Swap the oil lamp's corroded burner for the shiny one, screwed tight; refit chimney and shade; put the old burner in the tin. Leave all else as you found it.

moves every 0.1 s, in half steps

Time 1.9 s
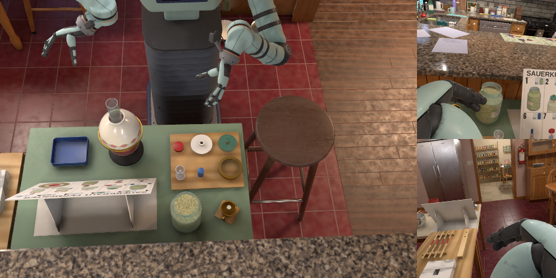C563 R395759445475561425405497530081t513490603i518589604m503590605e378700510 L505772429426565482468490594080t513510603i518411604m503411605e574795488

R502496502 L502496502
Lm500501500
Li498500500m500516499
Li497500500m500537488
Li496500500m501547468
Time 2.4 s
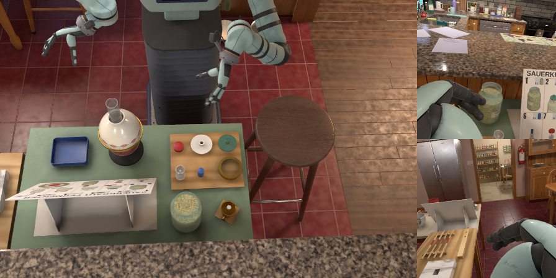C563 R395759445475561425405497530081t513490603i518589604m503590605e378700510 L506772429426565482468490594074t513510603i516411604m503437600e574795488

Li497500500m502536463
Li498500500m501517472
hold
Lm500502494
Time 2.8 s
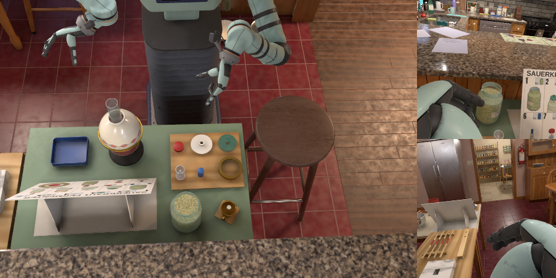C563 R395759445475561425405497530081t513490603i518589604m503590605e378700510 L506772429426565482468490594061t513510603i513411604m505463566e574795488

Lm500500496
R500498504
R502502504500500496500
R503510506503500490500
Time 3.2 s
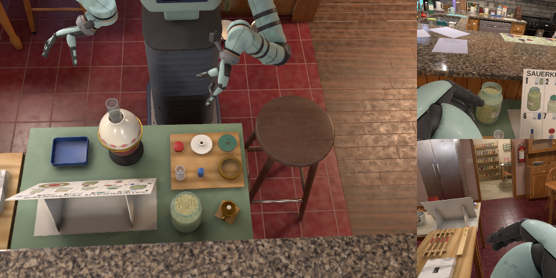C563 R395760446476562425404499530081t513490603i518589604m503590605e378701510 L506772429426565482468490594061t513511603i513411604m505463563e574795488

R505518509508502485500e494506501
R509528511511502477500e494504503
R516534514512504469500e485510504
R522540519513504461500e479516508
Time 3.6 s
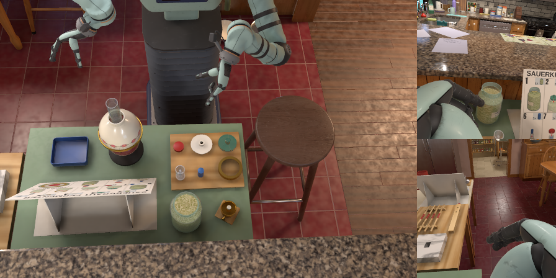C563 R398768448488572431407515533081t513490603i518589604m503590605e375703511 L506772429426565482468490594061t513511603i513411604m505463563e574795488

R532544522514506453500e475520509
R541544525515508445500e475524509
R555544529516510435500e471528511
R569538530517514427500e468530512
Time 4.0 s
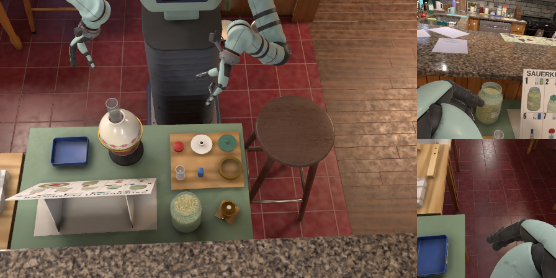C563 R410778454517578440424550543081t513490603i518589604m503590605e369708513 L506771429426565482468490594061t513511603i513411604m505463563e574795488

R583526530516520419500e468534514
R595508528517526411500e466540516
R602486522517532405500e466544516
R601462512518540399500e466548518
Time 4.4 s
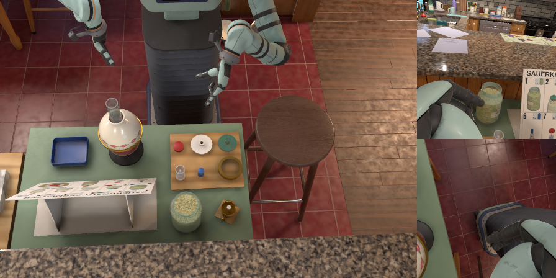C563 R432779459552561440482576562081t513490603i518589604m503590605e363715516 L506771429426565482468490594061t513511603i513411604m505463563e574795488

R595436499523548396500e466550518
R580414485525554392500e468554518
R556398470529558391500e469558520
R525388457535564391500e471560521
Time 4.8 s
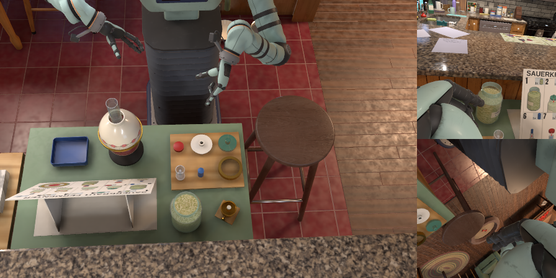C563 R447758453558529424564542565081t513490603i518589604m503590605e356726520 L505772429426565482468490594061t513511603i513411604m505463563e574795487

R495390445541566392500e473564521
R463402437547568395500e478564519
R434424432552568400500e480566520
R415450435558566402500
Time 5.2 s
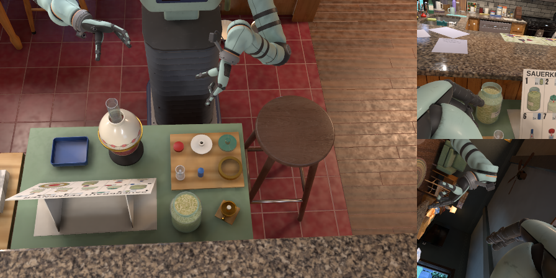C563 R436739437533527410589459521081t513490603i518589604m503590605e352738524 L505771429426565482468490594061t513511603i513411604m505463563e574795487

R404480442564562407500
R401510452567558413500e490568515
R408536465568552420500e492570515 L502498502
R422558481571544426500e497560512
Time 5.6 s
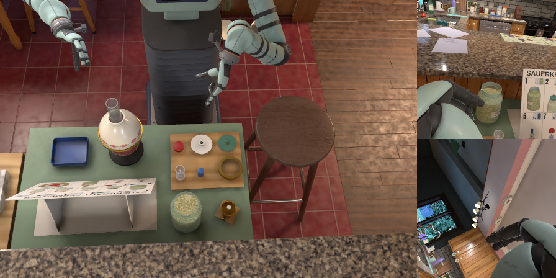C563 R415745427524556421542421456081t513490603i518589604m503590605e350751528 L505772429426565482468490594061t513511603i513411604m505463563e574795488

R436568496570538434500e501552510
R454574511570532440500e501552510
R471576521567526446500e503546506
R485572528562518453500e505540505
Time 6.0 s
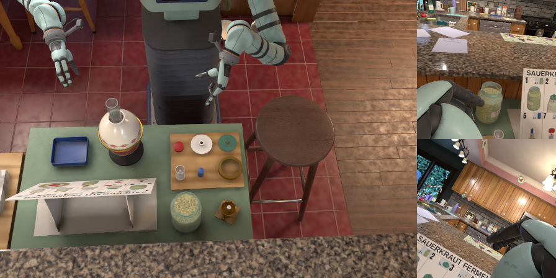C563 R406763430540577450496447415081t513490603i518589604m503590605e350763530 L505772429426565482468490594061t513511603i513411604m505463563e574795488

R496562534557512461500e503532508
R504552537550508468500e503526504
R508540537544504473500e503524504
R510532535537502476500e503518504
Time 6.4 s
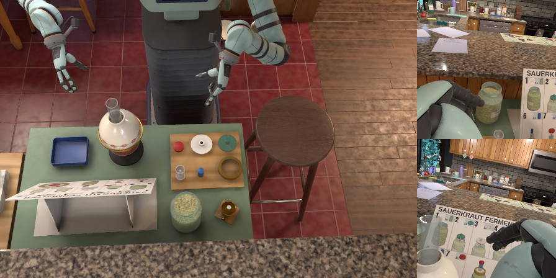C563 R407775439558578477482484403081t513490603i518589604m503590605e351771532 L505772429426565482468490594061t513511603i513411604m505463563e574795488

R511522529528500481500e504514500
R509514523522500488500e502512500
R508508515515500494500e500504498
R505502509506498497500e500502498
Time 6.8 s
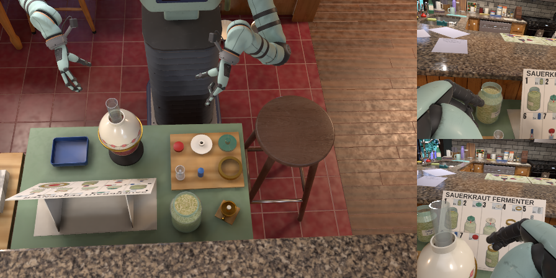C563 R409779443565575488482500402081t513490603i518589604m503590605e352773533 L505772429426565482468490594061t513511603i513411604m505463563e574795488

hold
R502496502500500500500
R502496502
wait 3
R503494504
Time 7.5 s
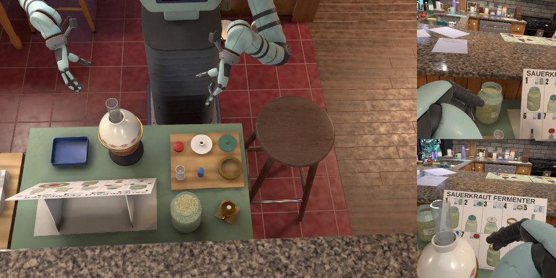C563 R409779444565575488482500402081t513490603i518589604m503590605e352773533 L505772429426565482468490594061t513511603i513411604m505463563e574795487

hold
hold
L496498502
L464506494498506498500t500495501i500504501
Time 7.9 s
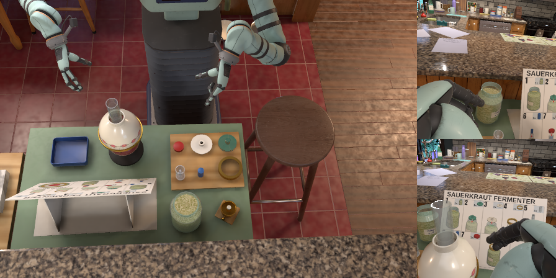C563 R409778444565575488482500402081t513490603i518589604m503590605e352773533 L505772429426565482468490594061t513511603i513411604m505463563e573795487

R502496502 L431514488496512498500
L411518483494514497500t500495501
L402520480495514495500t500496501i500504501
L398520480495516495500t500499500i500502500
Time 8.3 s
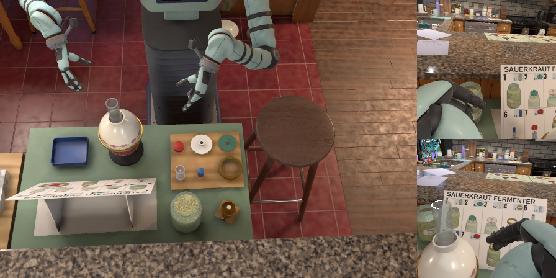C563 R409778444565575488482500402081t513490603i518589604m503590605e352773533 L486776424427567487477493597053t513505604i513416605m505463563e561795482

L398520480493516495500
L400520480492516497500e442478479
L401518482494516497500e461456469
L417516484494512497500e471450470
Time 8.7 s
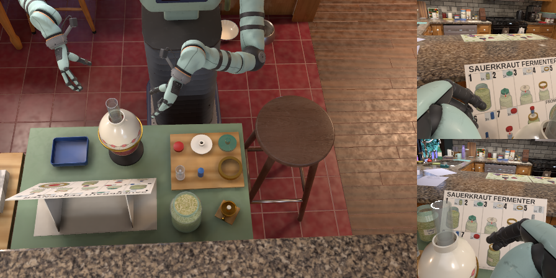C563 R409778444565575488482500402081t513490603i518589604m503590605e352773533 L463781420428569494490498599052t513505604i513417605m505463563e549790477

L437512486496510498500e475460477
L464504494e484476486
Le495492495
L502496502498500502500
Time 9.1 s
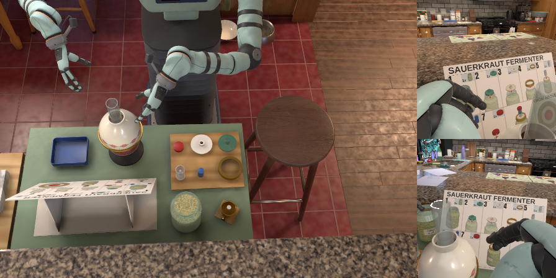C563 R409778444565575488482500402081t513490603i518589604m503590605e352773533 L454784417429570496494499600052t513505604i513417605m505463563e546784473

hold
hold
hold
hold
L504494502
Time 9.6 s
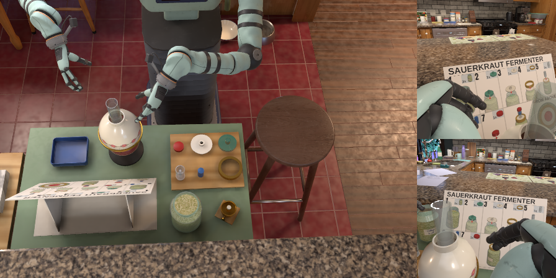C563 R409778444565575488482500402081t513490603i518589604m503590605e352773533 L454784417428570496494500600052t513505604i513417605m505463563e546784474

hold
L503494504
hold
L502496502
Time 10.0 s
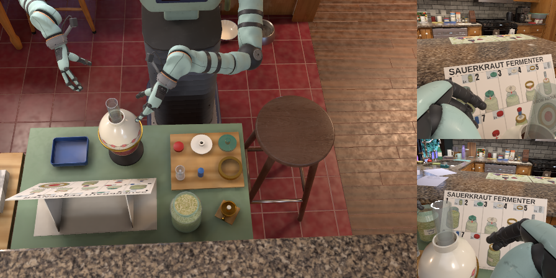C563 R409778444565575488482500402081t513490603i518589604m503590605e352773533 L455783418428570496494500600052t513505604i513417605m505463563e546784474

hold
L490508501t500497501i500504501e495492495
L470526500t500492501i500509501m501500498e489482491
L456536499t500498500i500502500m501500500e475482493
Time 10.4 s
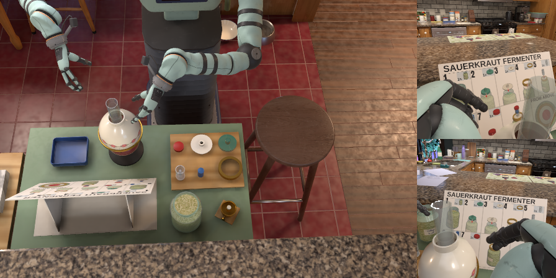C563 R409778444565575488482500402081t513490603i518589604m503590605e352773533 L450788417428570496494500600045t513500605i513423606m505463562e545782473

L452538498t500491501i500508501m500500499e462496499
L456534501t500501499i500498499m500500501e459504503
L462526499
L468518500
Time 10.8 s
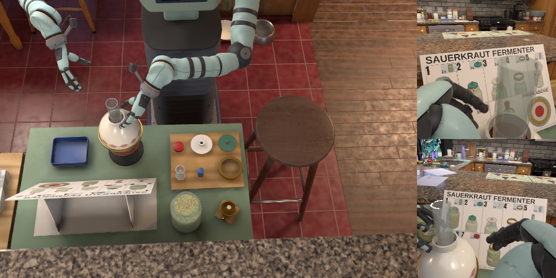C563 R409778444565575488482500402081t513490603i518589604m503590605e352773533 L440795416428570496494500600044t513499605i513422605m505463562e537782473

L471516503
L480512502
L492504501
hold
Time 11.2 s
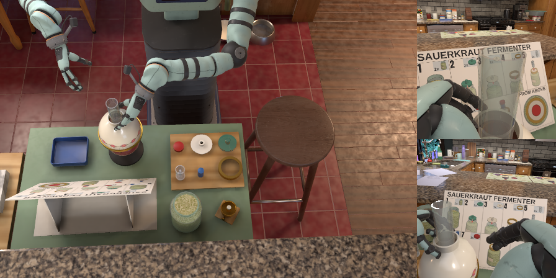C563 R409778444565575488482500402081t513490603i518589604m503590605e352773533 L436797416428570496494500600046t513501604i513421605m505463562e532782474

hold
Lt500494500i500507500
hold
Li500507500
Lt500495500i500507500
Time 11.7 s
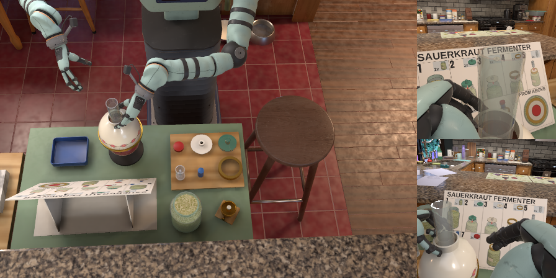C563 R409778444565575488482500402081t513490603i518589604m503590605e352773533 L436797416429570496494500600037t513495604i513428605m505463562e532782474

Li499506500
Lt500499500i500502500
Lt500490500i500511500m500500499
Lt501479498i502521497m500500497
Lt502471496i503529494
Lm500500497
Lt502471495i503529494m500500497
hold
Li502529493m500500497
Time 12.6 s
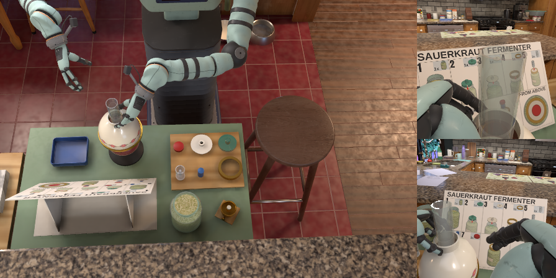C563 R409778444565575488482500402081t513490603i518589604m503590605e352773533 L436797416428570496494500600033t513493605i513431605m505463557e532782474

hold
hold
L500494504m500500498
L500488504
L502474502
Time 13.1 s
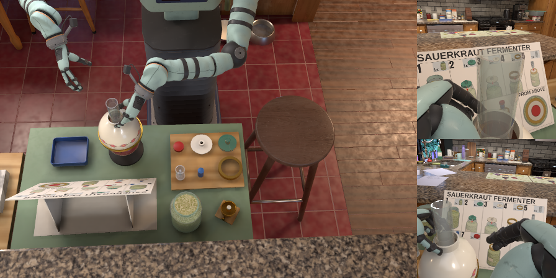C563 R409778444565575488482500402081t513490603i518589604m503590605e352773533 L436797416428570496494500600033t512493605i511431605m505463554e532782474

L504458502
L503438504
L503418504
L504412502e494450483
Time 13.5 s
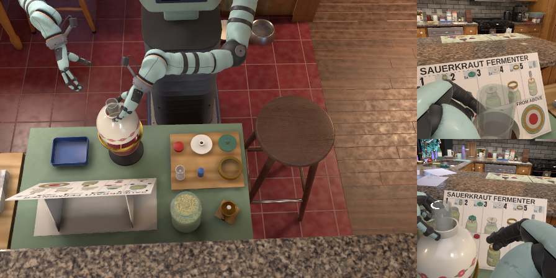C563 R409778444565575488482500402081t513490603i518589604m503590605e352773533 L436784416428570496494500600033t512493605i511431605m505463553e531776471

L502412502e492446485
L502412502e492442485
L502412502e498430484
L504412502e497430488
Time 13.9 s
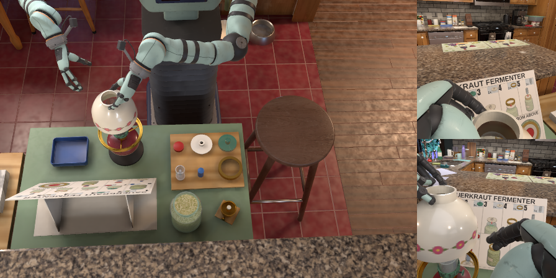C563 R409778444565575488482500402081t513490603i518589604m503590605e352773533 L436766416429570496494500600033t512493605i511431605m505463553e531763468

L506412503e493438493
L516414504500498500500
L530420504500494500500e500464498
L558438505500488502500t501471494i505529493m500499499
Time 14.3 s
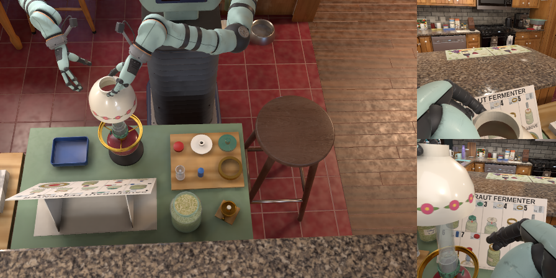C563 R409778444565575488482500402081t513490603i518589604m503590605e352773533 L439748416429570494492500600033t512493605i511431605m505463553e531752467

L586460504500484502500
L602480504500482500500
L608492505500480498500
L608498505500478500500
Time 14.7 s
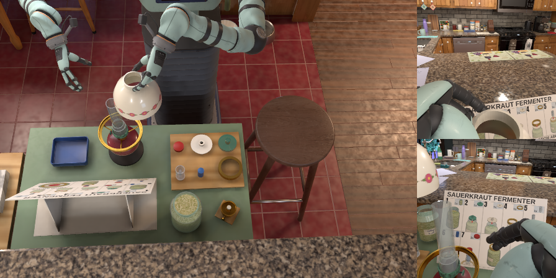C563 R409778444565575488482500402081t513490603i518589604m503590605e352773533 L460743416430569484478500598033t510492604i514431605m505462552e546753466

L606498505500478500500t505472495
L606498505502478498500
R502496504 L606498505502478498500
L608498505500480498500
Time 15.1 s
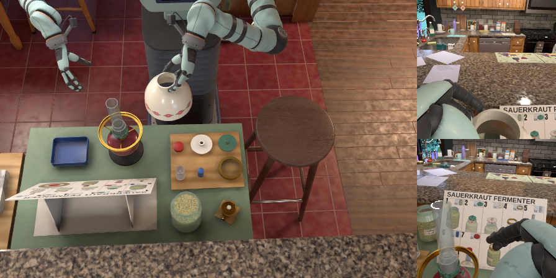C563 R409778444565575488482500402081t513490603i518589604m503590605e352773533 L483743417433569473462500593033t510492605i514431605m505462552e563755468

L610498503500480498500
L608498503502478500500t505472495
L608498505502478500500
L608500505500478498500e564506534
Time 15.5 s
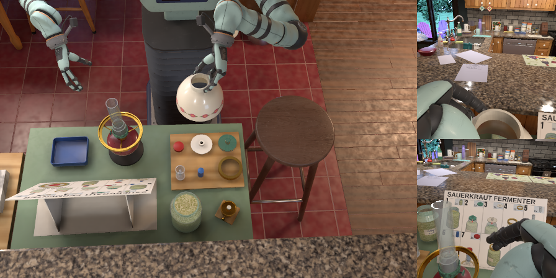C563 R409778444565575488482500402081t513490603i518589604m503590605e352773533 L507743417438569462448500585033t512492605i514431605m505462552e579755475

R504494498500502500500t500502501i500498501m500497500 L608498505500478498500e562506538
R519480476500512500500t500508501i500492501m500492500 L608498503502478500500e559504541
R538466450500522500500t500511501i500489501m500488500 L608498503502478500500
R550458434500526500500t500512500i500488500m500488500e501412411 L608500503500478498500
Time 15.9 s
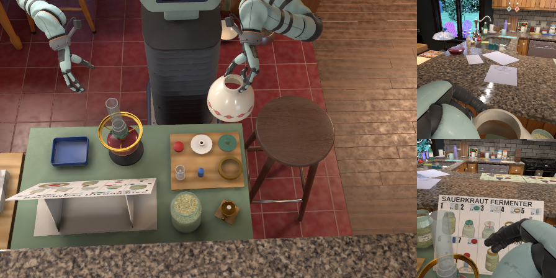C563 R413775438564575483474501403073t513496605i518581606m504582605e351765526 L530743417445569453434500576033t512493605i514431605m505462552e593756484

R553454430500530500500t500504500i500499500m500499500e511408405 L606500503500480500500
R544458439498530500500t500516500i500491500m500495500e521436412 L590498503500482500500
R532464451498524500500t500504500i500496500m500496500e521480426 L568496504500486498500t505471494
R517476476498512500500t500512500i500493500 L536494506500492498500
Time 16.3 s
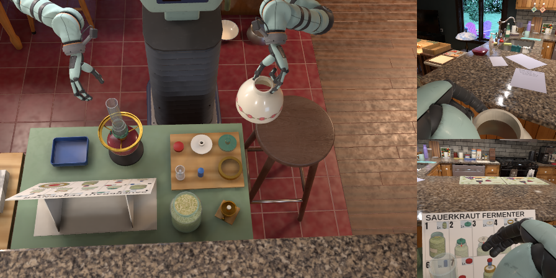C563 R423767423559575471455501411052t513509605i518572606m504575605e354752507 L551743417452570446425500566033t512493605i514431605m505462552e602756493

Rt500497500i500501500
Rt500496500i500501500
R498498502
hold
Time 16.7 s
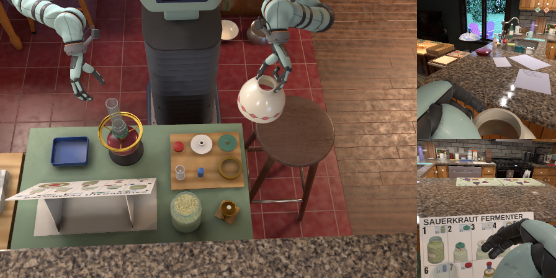C563 R424766422559575470454500411054t513507605i518573606m504573605e355752505 L551743417453570446424500565033t514492605i514431605m505462552e602756494

hold
R519518494t500501500
R536536486t500507500i500496500m500497500 L502496504
R536536484t500503500i500497500m500496500
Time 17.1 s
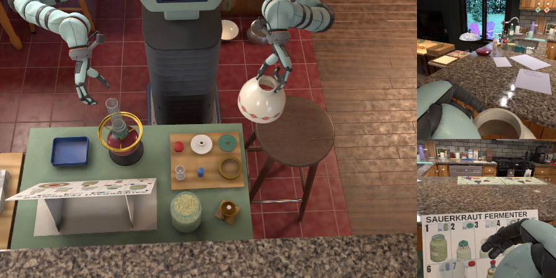C563 R428770420559575470454500411053t513507605i518572606m504573605e357757500 L552743417453570446424500565033t514492605i513431605m505462552e602756494

R530532485t500506500i500496500m500497500 Lt502472495i502529493
R527528489t500499500i500499500m500498500
R523522493t500499500
R515510496
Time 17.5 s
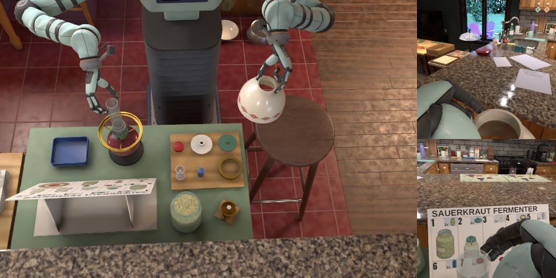C563 R434777417559575470454500411047t513510605i518569606m504570605e361764495 L552743417453570446424500565033t514493605i512431605m505462552e602756494

hold
Lt501471494
Rt500502500i500497500m500497500
Rt500504500i500495500m500495500
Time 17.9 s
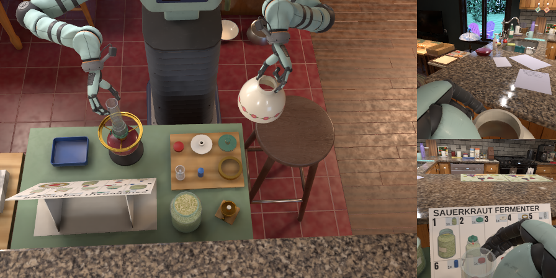C563 R435778417559575470454500411047t513510605i518569606m504569605e361765494 L552743417453570446424500565033t514493605i512431605m505462552e602756494

Rm500495500
Rt500504500i500495500m500495500
Rt500504500i500494500m500495500
R500498504t500504500i500494500m500495500
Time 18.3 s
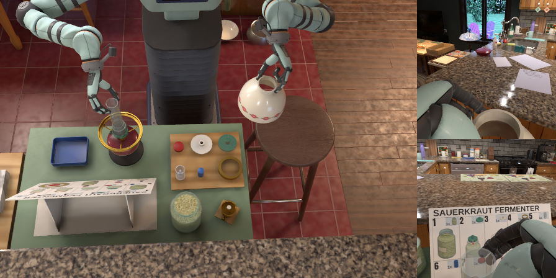C563 R435778417559575470454500411036t513514605i518562606m504563605e361765494 L552743417453570446424500565033t513492605i512431605m505462552e602756494

Rt500505500i500496500m500495500 Lt501472494
Rt500501500m500499500
Rt500508498i500494498m500498499
Rt501516496i500489497m500496498
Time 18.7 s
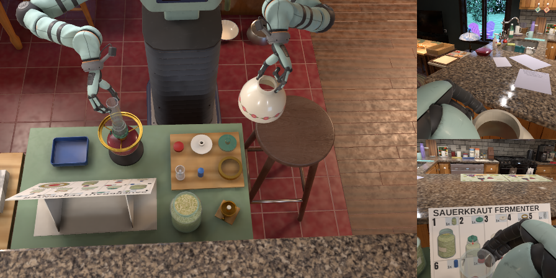C563 R434778417559575470454500411034t513514605i518560606m504560606e361765494 L552743417453570446424500565033t512493604i512431605m505462552e602756494

Rt501522495i499486496m500493498
Rm500494498
Rt502521495i499485496m500493498
hold
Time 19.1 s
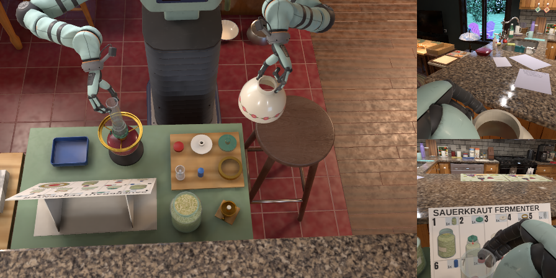C563 R434778417559575470454500411031t513516604i517560605m503560605e361765494 L552743417453570446424500565033t512493604i512431605m505462552e602756494

hold
hold
hold
R498496502
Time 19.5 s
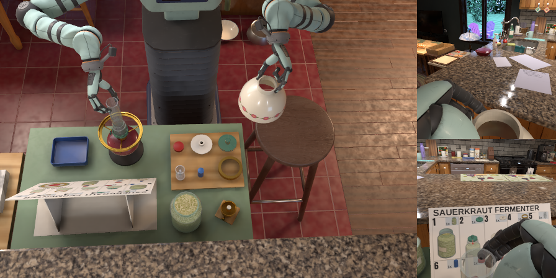C563 R434778417559575470454500411031t513516604i518560605m503560605e361765494 L552743417453570446424500565033t512493604i512431605m505462552e602756494

hold
hold
Lt501471495
hold
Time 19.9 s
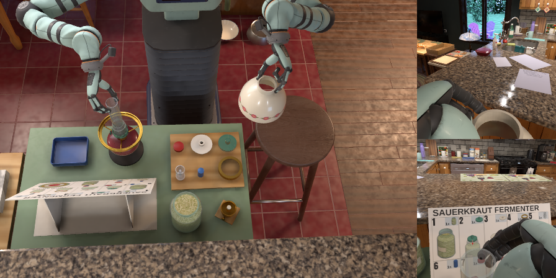C563 R434778417559575470454500411031t513516604i518560605m503559605e361765494 L552743417453570446424500565033t512493604i512431605m505462552e602756494

R500494504
R500482504
R500464502
R502446502
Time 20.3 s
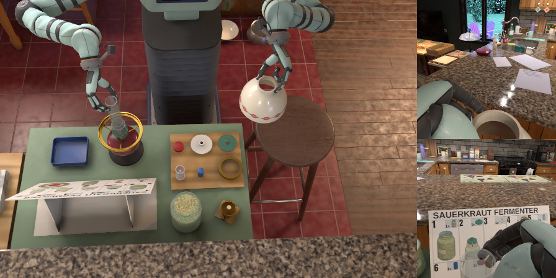C563 R434775417559575470454500411031t513516604i518559605m503559605e361763494 L552743417453570446424500565033t510493604i512431605m505462552e602756494

R508434501
R534444488
R561462475
R580480467
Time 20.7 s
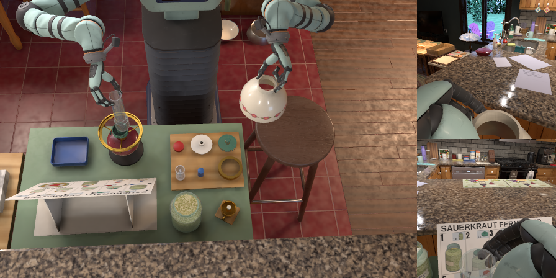C563 R441764414559575470454501411031t513516604i518559605m503559605e367759484 L552743417453570446424500565033t510493604i512431605m505462552e602756494

R587496464
R585516466 Lt504471494
R576536471
R555560480
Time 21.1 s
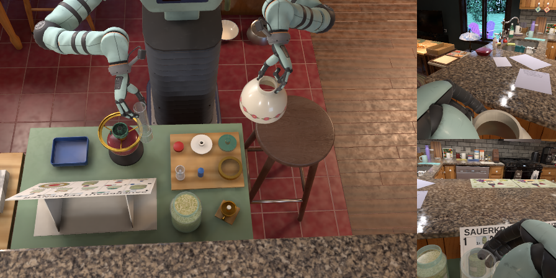C563 R460768405558576470454501411031t513516604i518559605m503559605e383763470 L552743417453570446424500565033t510493604i512431605m505462552e602756494

R533582490
R514594498
R502596500
R498594502
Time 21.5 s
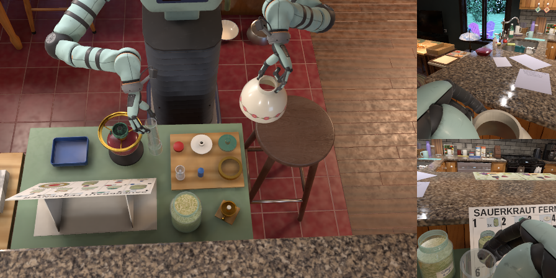C563 R465788403558575470454500411031t513516604i518559605m503559605e386775471 L552743417453570446424500565033t511493604i512431605m505462552e602756494

R498592504
R498586504
R498578504
R500564504
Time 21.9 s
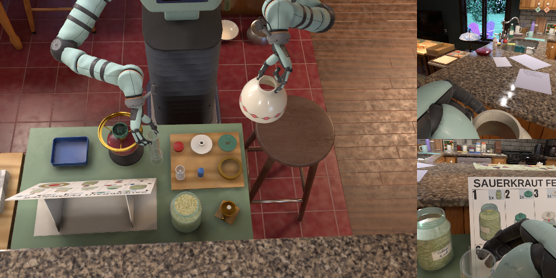C563 R465808403559575470454501411031t513516604i518559605m503559605e387786477 L552743417453570446424500565033t511493604i512431605m505462552e602756494

R500548504e505520509
R500532504 Lt505471495
R498518502
hold
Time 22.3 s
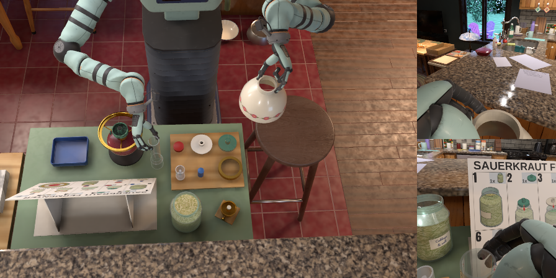C563 R465817403559575470454500411031t513516604i518559605m503559605e387790479 L552743417453570446424500565033t512493604i512431605m505462552e602756494

R498500504
hold
R500498502
Rt501516497i500489498m500495499
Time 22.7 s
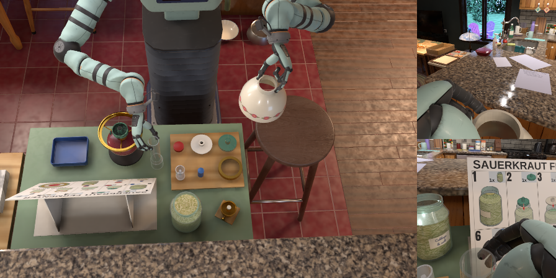C563 R464817404559575470454500411031t513516604i518559605m503559605e387790479 L552743417453570446424500565033t513493605i512431605m505462552e602756494

Rt500506499i500496499m500498499
Rt500499500i500501500m500501500 Lt502471494
Rt500499500m500501500
Rt500498500i500502500m500502500
